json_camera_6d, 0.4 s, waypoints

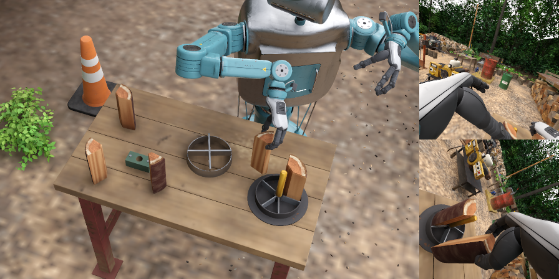R 186 -1 1770, -39 72 58, 29 69 -66, 49, tips 15 15 124, 22 78 125, 4 79 125. L 481 -187 1671, -80 58 14, -37 -66 65, 96, tips 15 12 123, 21 -106 124, 4 -106 125. Base. Camera 2391, 3 -62 -79
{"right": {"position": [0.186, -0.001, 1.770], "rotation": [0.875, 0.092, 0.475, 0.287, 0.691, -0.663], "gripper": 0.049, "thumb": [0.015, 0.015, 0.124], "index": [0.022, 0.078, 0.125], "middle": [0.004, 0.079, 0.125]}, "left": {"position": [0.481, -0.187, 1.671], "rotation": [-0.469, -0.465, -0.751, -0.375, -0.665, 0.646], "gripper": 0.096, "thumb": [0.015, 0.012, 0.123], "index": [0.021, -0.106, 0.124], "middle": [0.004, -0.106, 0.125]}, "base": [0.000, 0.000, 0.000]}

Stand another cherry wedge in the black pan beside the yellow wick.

{"right": {"position": [0.226, 0.017, 1.779], "rotation": [0.889, 0.141, 0.436, 0.223, 0.699, -0.679], "gripper": 0.033, "thumb": [0.016, 0.039, 0.119], "index": [0.021, 0.063, 0.123], "middle": [0.005, 0.069, 0.123]}, "left": {"position": [0.481, -0.188, 1.671], "rotation": [-0.469, -0.466, -0.750, -0.374, -0.665, 0.647], "gripper": 0.096, "thumb": [0.015, 0.012, 0.123], "index": [0.021, -0.106, 0.124], "middle": [0.004, -0.106, 0.125]}, "base": [0.000, 0.000, 0.000]}
